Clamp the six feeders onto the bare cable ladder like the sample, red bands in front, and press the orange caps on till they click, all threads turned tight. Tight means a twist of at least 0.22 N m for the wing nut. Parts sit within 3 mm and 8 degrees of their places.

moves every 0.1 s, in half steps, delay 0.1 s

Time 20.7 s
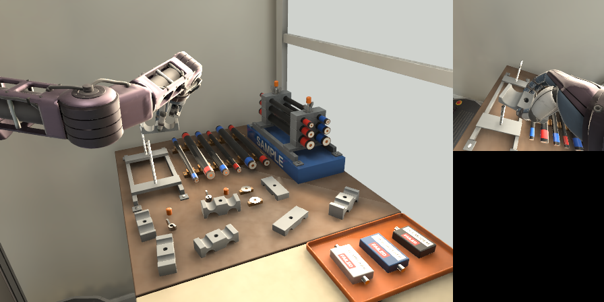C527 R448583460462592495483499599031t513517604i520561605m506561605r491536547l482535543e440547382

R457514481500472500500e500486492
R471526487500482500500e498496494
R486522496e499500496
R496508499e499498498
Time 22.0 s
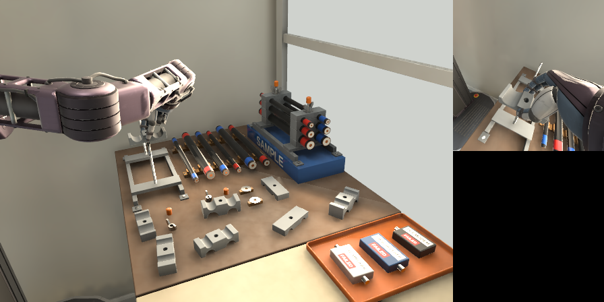C527 R441588457463592487467500594031t513517604i520561605m506561605r491536547l482535543e440545381

hold
hold
R498500501
hold
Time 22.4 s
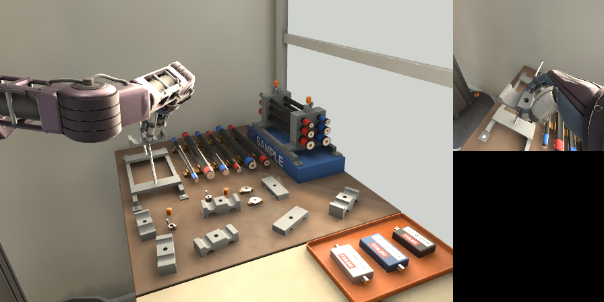C527 R441589457463592486467501594031t513517604i520561605m506561605r491536547l482535543e440545381

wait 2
R496518501
R497538503
R499564502e497528505
R499578502e496534507
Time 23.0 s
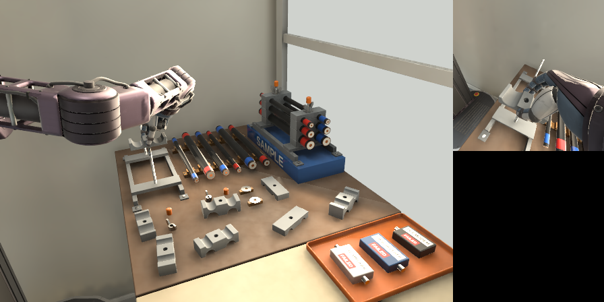C527 R440593456463592486467501594031t513517604i520561605m506561605r491536547l482535543e440547382

R498590501e495542510
R496590501e493546512
R498584501e491544513
R498572501e491538513
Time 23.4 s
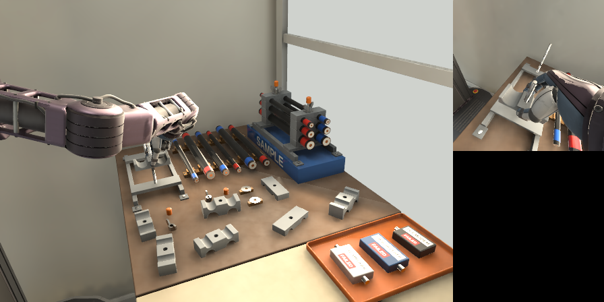C527 R441609457463592486467501594031t513517604i520561605m506561605r491536547l482535543e439555384

R498556501e493528510
R498538501t502514497i499493498m499494498e496518507
R498518501t501505499i500498499m500498499
Rt500499500i500501500m500501500
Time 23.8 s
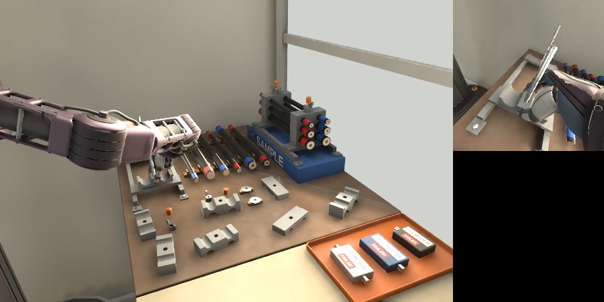C527 R441620456463592486467501594031t513517604i520561605m506561605r491536547l482535543e438561386

Rt500497500i500503500m500503500
Rt500495500i500505500m500505500
Rt500495500i500506500m500506500r500500501l500500501
Rt499497500i500504500m500504500r500498505l500498504
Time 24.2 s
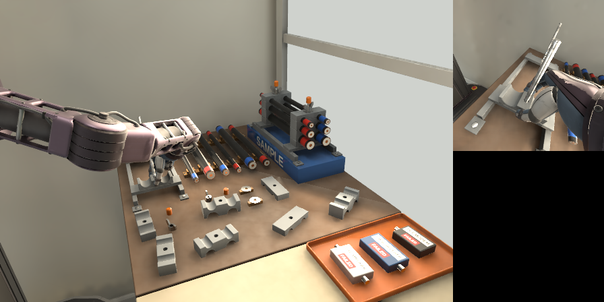C527 R441622456463592486467501594037t513514604i520564605m505564605r491536547l482535543e438561386

Ri500501500m500501500r500499504l500499503
hold
Rt500501500r500499503l501500501
Rl501500502
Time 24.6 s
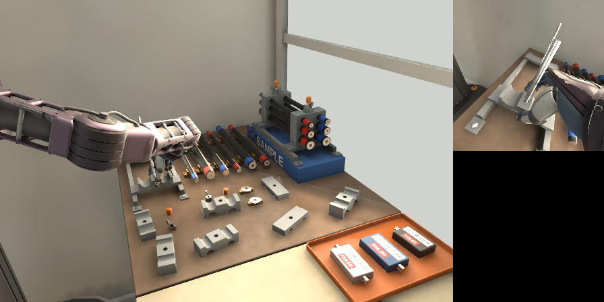C527 R441622456463592486467501594044t512511604i520567605m505567605r491535551l481534546e438561386

Rr500499503
hold
Rr500500502l500500501
R499488502l500500501
R499470502
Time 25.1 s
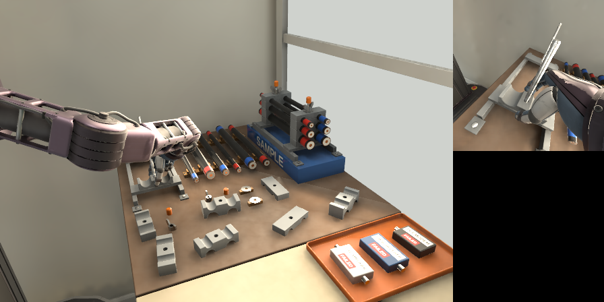C527 R441622456463592486467501594043t513512604i520567605m505567605r491533555l482533549e438561386

R511448501500506500500t500498500i500501500m500502500l500500501
R529430500500516500500
R550436500500526500500
R568458503500534500500i500501500
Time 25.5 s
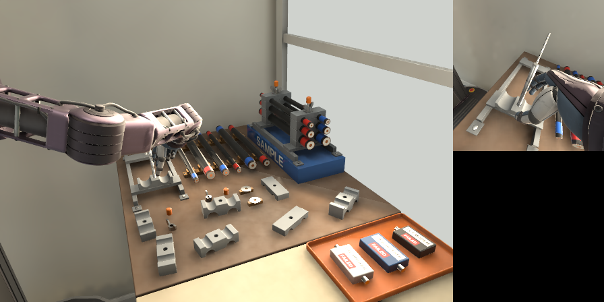C527 R443613456463592488471501596045t512511604i520568605m505568605r491533556l482533550e438557384

R576488503500540500500l501499500e502492499
R577504501500542500500e504496505
R572512496500542500500
R562514492500542500500
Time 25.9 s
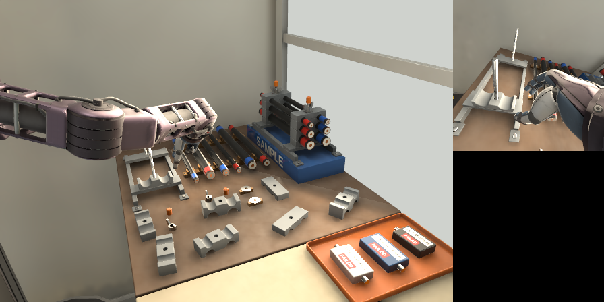C527 R459609457460592499499501600046t512510604i520568605m505569605r491533556l482533550e439554384

R551514489499542498500
R544514485501542498500
R533512478501540498500
R519514474500540500500
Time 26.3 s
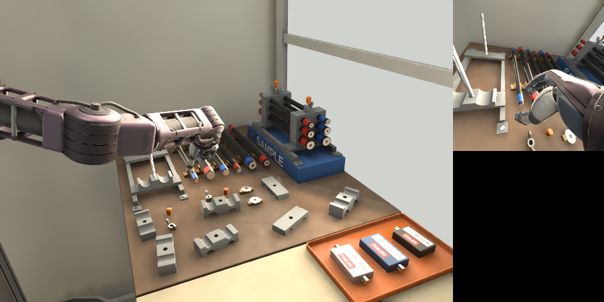C527 R470612455462592510527500596046t512510604i520568605m505569605r491533556l482532550e438555382

R507514467500542500500
R495514462499542498500e482482439
R480514454499542498500
R466512447499540498500
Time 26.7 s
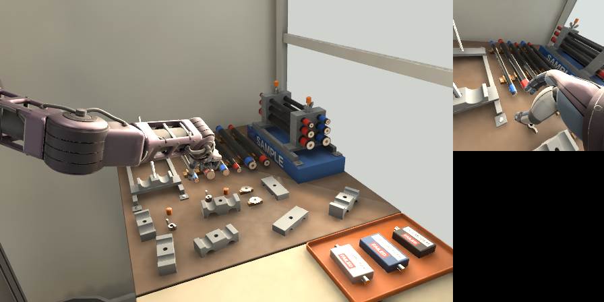C527 R471615448467592520552500585046t512510604i520568605m505569605r491533556l482532550e435554372

R449514440500540500500
R434512432500540500500
R421512429501540502500
R412512426501540502500
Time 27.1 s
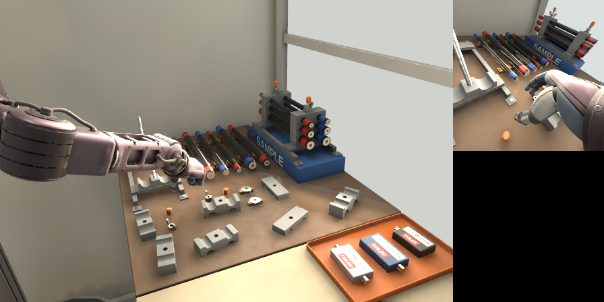C527 R462618436474592528573500568046t512510604i520568605m505569605r491533556l482532550e429548357

R409514424501540502500
R416514424500540500500
R427510436500536500500
R445508453500526500500
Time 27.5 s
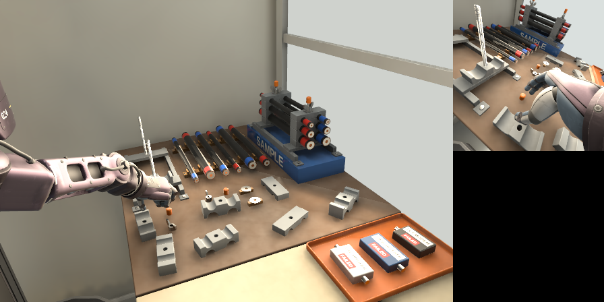C527 R447620423480592534587500550046t512510604i520568605m505569605r491533556l482532550e413550341

R465504473500516500500
R484504488
hold
hold
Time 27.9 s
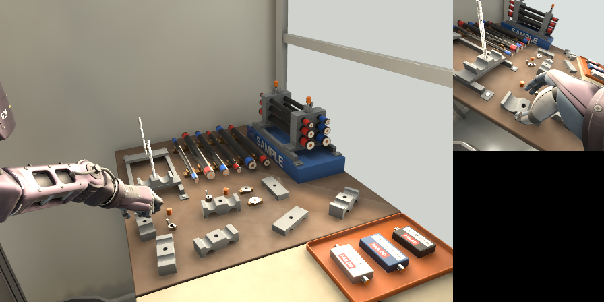C527 R439621416485592537593500538046t512510604i520568605m505569605r491533556l482532550e405549335

hold
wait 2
R501500502
R502500501
hold
